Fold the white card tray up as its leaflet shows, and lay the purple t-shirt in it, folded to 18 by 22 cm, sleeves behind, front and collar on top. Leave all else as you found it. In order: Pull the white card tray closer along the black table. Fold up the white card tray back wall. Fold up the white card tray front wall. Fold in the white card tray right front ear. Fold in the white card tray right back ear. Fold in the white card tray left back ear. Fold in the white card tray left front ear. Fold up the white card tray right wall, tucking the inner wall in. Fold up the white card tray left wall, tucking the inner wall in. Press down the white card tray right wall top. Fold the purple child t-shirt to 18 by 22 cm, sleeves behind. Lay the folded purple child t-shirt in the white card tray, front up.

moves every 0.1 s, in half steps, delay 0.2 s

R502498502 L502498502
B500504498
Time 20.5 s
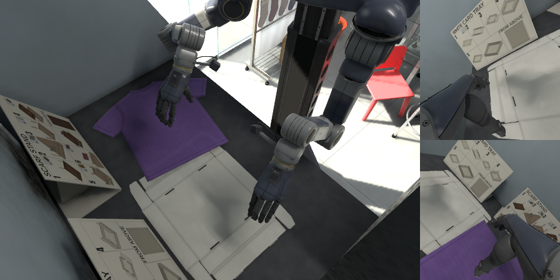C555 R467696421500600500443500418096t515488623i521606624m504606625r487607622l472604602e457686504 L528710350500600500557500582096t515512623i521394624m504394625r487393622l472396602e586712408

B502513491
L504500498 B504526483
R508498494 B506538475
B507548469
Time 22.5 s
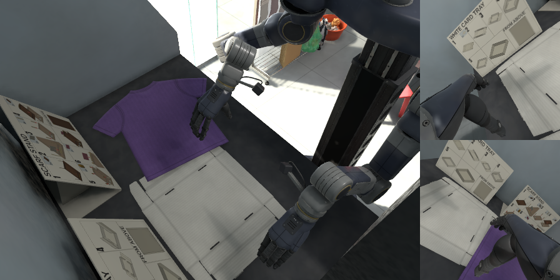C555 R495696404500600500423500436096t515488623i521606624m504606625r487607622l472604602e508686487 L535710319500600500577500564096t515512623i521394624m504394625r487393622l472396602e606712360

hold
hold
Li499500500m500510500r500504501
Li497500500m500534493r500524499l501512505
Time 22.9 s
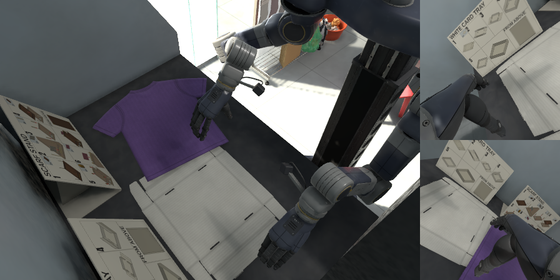C555 R495696404500600500423500436096t515488623i521606624m504606625r487607622l472604602e508686487 L535710319500600500577500564096t515512623i521394624m504394625r487393622l472396602e606712360

Li495500500m501554471r501557481l505543504
Li495500500m502547457r502558455l507562480
Lm502524463r503535451l505548456
Lr501509470l502519459
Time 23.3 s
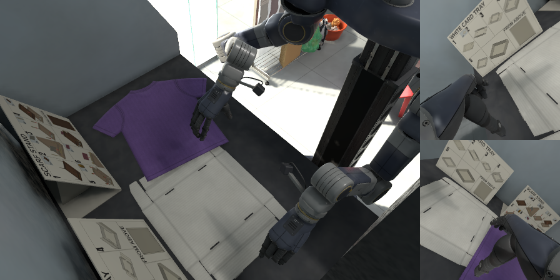C555 R495696404500600500423500436096t515488623i521606624m504606625r487607622l472604602e508686487 L535710319500600500577500564078t515512623i517395624m505443606r488440611l475428608e606712360

Lm500502493l500501478
Lm500501495r500500498l500499493
Lr500500498l500499497
Lm500500498r500500498l501500498
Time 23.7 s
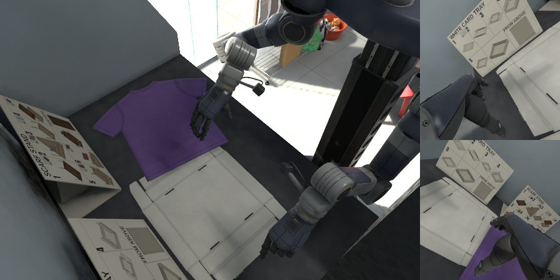C555 R495696404500600500423500436096t515488623i521606624m504606625r487607622l472604602e508686487 L535710319500600500577500564071t515512623i515395624m506457577r490460570l478462562e607712360

Lr500500498l501500499
R500506492500496500500 L508502508t500494502i500512502r500500497
R491524472500482500500 L523512529t500488501i500518498
R482540457500472502500 L534520549t500489501i500515496
R480544451498470502500 L538520555t500490499i500512486
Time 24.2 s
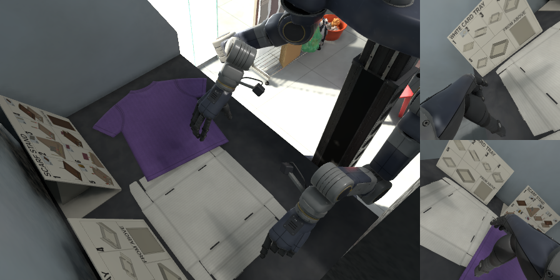C555 R495697403500600500424500435096t515488623i521606624m504606625r487607622l472604602e508687487 L536711320500600500577500564068t515511623i515398625m506457574r490460568l479461560e607712360

R482544449498470500500 L540520552t500491494i501511485
R482544451498468500500 L540522550t500489487i500504492
R480544451498468502500 L538522553t501489484i501503496
R480544449498470502500e485494481 L538522553t500491491i500500499
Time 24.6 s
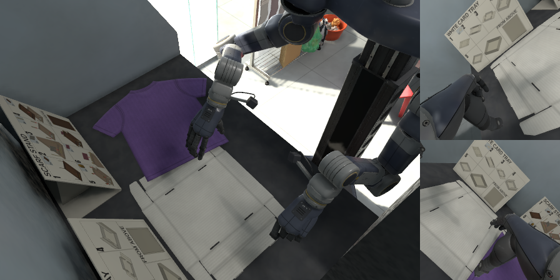C555 R491706393500600500440500420096t515488623i521606624m504606625r487607622l472604602e509689485 L544715331500600500577500564041t515495623i515421612m506457574r490460566l479461560e618715369

R480546451498470502500 L538522553t499493502i501509496m500500498r500499498l500499498
R480548455498468502500 L538522553t500499498i500501499m500499500r500499500l500499500
R482552457498470500500 L538520553t500495496i500504498m500500499r500500499l500500499
R484558463498472500500 L538520553t500504497i500496501m500500501r500500501l500500501
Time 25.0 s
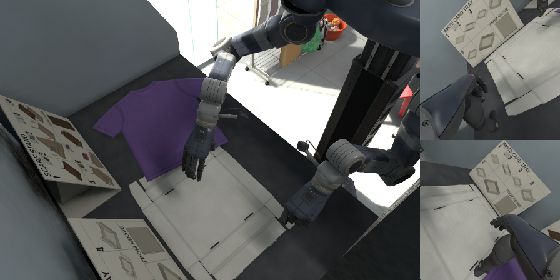C555 R486717382500600500461500408096t515488623i521606624m504606625r487607622l472604602e506688480 L552720342500600500577500564027t516483611i516425608m506457574r490460566l479461559e632716377

R487564469498474502500 L538522555t500503499
R489570474498474502500 L540522552500498500500t500502499
R506490502500502500500 L504498496500500500500
hold
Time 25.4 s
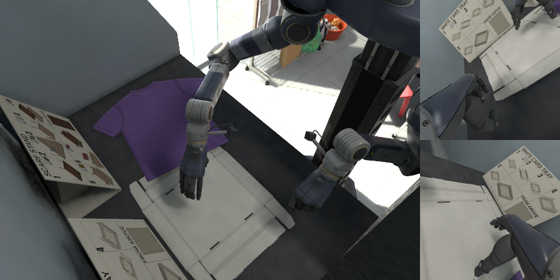C555 R482730373500600499482499402096t515488623i521606624m504606625r487607622l472604602e504688474 L559724354499600500577501564028t516484608i517424607m506457574r490460566l478461559e646713383

hold
hold
hold
R502500498
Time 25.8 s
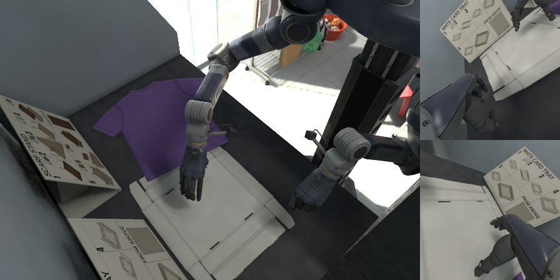C555 R482729374500600499481499402096t515488623i521606624m504606625r487607622l472604602e504689475 L559724353499600500577501564028t516483607i517423608m506457574r490460566l478460560e646713383

R502502498 L502500500
R502506498
R502510498
R502510496
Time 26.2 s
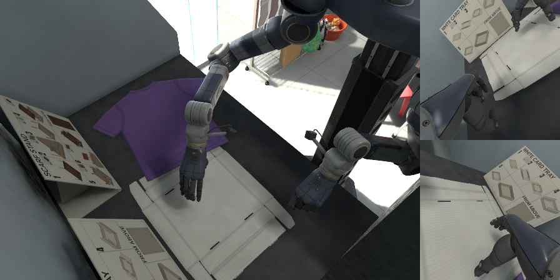C555 R482729374500600499481499402096t515488623i521606624m504606625r487607622l472604602e504689474 L559724353499600500577501564028t516483607i517423608m506457574r490460566l478460560e646713383

R502510496
R502510496
R502510498
R502508498
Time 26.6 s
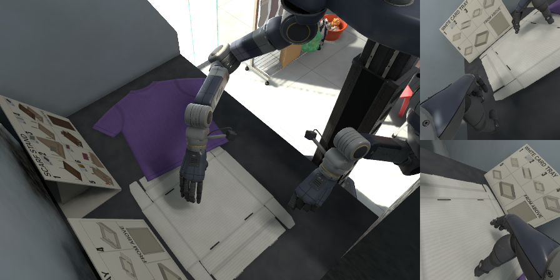C555 R482732373500600499481499402096t515488623i521606624m504606625r487607622l472604602e505689474 L559724353499600500577501564028t516483607i517423608m506457574r490460566l478460560e646713383

R500508498
R500510496
R502510496
R502510496
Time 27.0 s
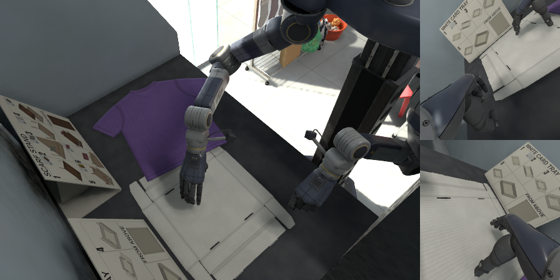C555 R481734373500600499481499402096t515488623i521606624m504606625r487607622l472604602e505690473 L559724353499600500577501564028t516483607i517423608m506457574r490460566l478460560e646713383

R502510498
R502508498
R500508498
R500510496
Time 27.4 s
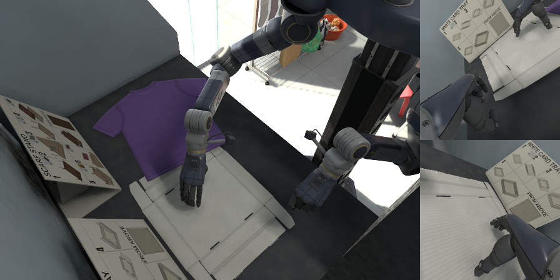C555 R481737372500600499481499402096t515488623i521606624m504606625r487607622l472604602e506691473 L559724353499600500577501564028t516483607i517423608m506457574r490460566l478460560e646713383

R502510496
R502508496
R502508498e496498498
R502510498
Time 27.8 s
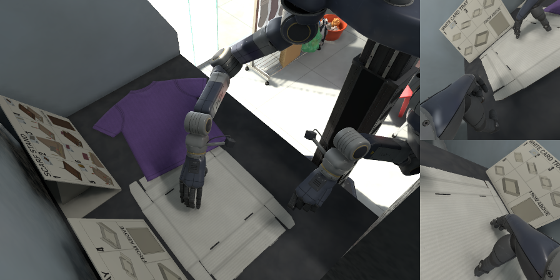C555 R481739371500600499481499402096t515488623i521606624m504606625r487607622l472604602e506692472 L559724353499600500577501564028t516483607i517423608m506457574r490460566l478460560e646713383

R500510498
R502508496
R502508496
R502512498
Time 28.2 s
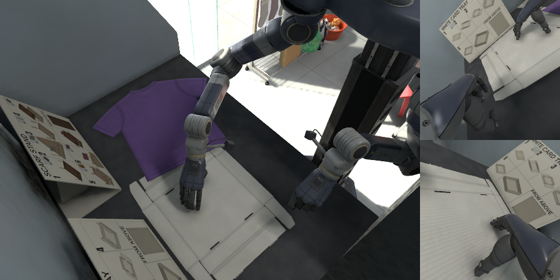C555 R481742371500600499481499402096t515488623i521606624m504606625r487607622l472604602e506692472 L559724353499600500577501564028t516483607i517423608m506457574r490460566l478460560e646713382

R502498500
R504498502m500503500
hold
hold
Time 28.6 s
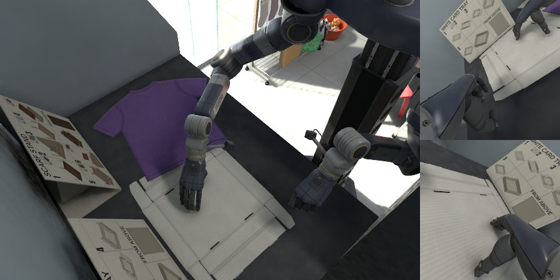C555 R481741371500600498481498402096t515487623i521606624m504606625r487607622l472604602e507692472 L559724353499600500577501564028t516483607i517423608m506457574r490460566l478460560e646713382

hold
R502498500m500500501
Rm500499501 L500498494
L485492475
R502500502 L470486455
L464482449
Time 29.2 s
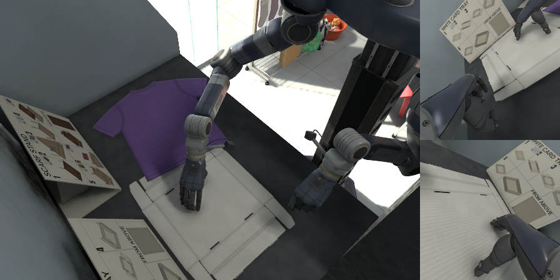C555 R481741371500600499481499402096t515488623i521606624m504607626r487607622l472604602e506692471 L558724352499600500577501564028t516483607i517423608m506457574r490460566l478460560e645713382

Rm500499500 L464482449
L466484449
L466484449
R502500500 L466482447500498500500
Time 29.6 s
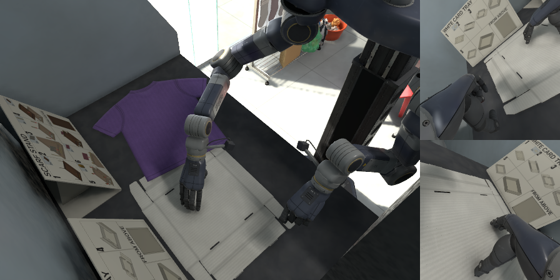C555 R481742371500600498481498402096t515488623i521606624m504607625r487607622l472604602e507692472 L550720341499600500577501564028t516483607i517423608m506457574r490460566l478460560e632716377

L466482449
L466484449500500500500
L468484455
L483490475
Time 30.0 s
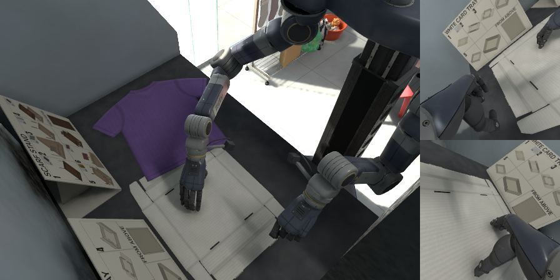C555 R481742371500600498481498402096t515488623i521606624m504607625r487607622l472604602e507692472 L542717329500600500576500565028t516483607i517423608m506457574r490460566l478460560e619716369

L498496492
Rm500499500
hold
Rm500498500
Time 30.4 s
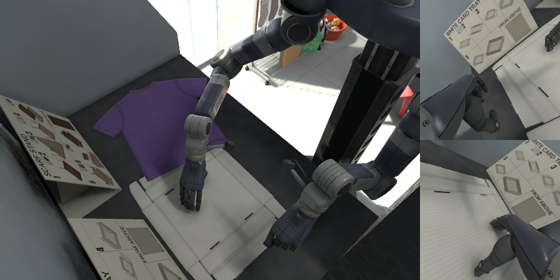C555 R481742371500600498481498402096t515488623i521606624m504607625r487607622l472604602e507692472 L539715324500600500576500564028t516483607i517423608m506457574r490460566l478460560e612714365

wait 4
R502502502
R502504502
L502500502
R502506500
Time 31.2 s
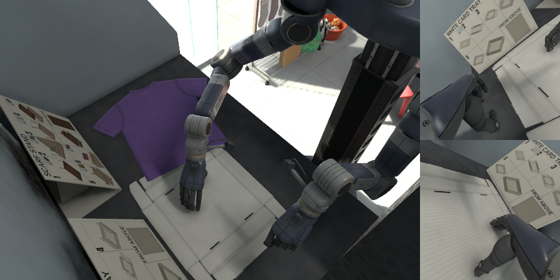C555 R481742371500600498481498402096t515488623i521606624m504607625r487607622l472604602e507692472 L539715324500600500576500564028t516483607i517423608m506457574r490460566l478460560e613714365

hold
Rm499498501
hold
R502506502
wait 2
R504506500
R514506491t500501500m500499501
R523506483
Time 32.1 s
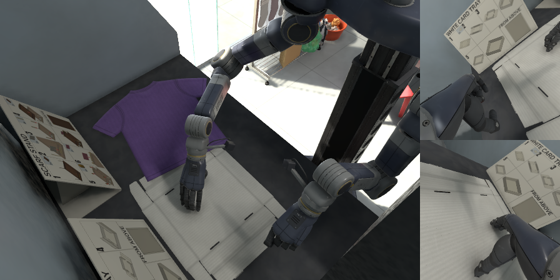C555 R481742371500600498481498402096t515487623i521606624m504606625r487607622l472604602e507693472 L539715324500600500576500564028t516483607i517423608m506457574r490460566l478460560e613714365

R529508479m501500501
R531508479t501501501
R533506479m502501501
R533508479m503501501
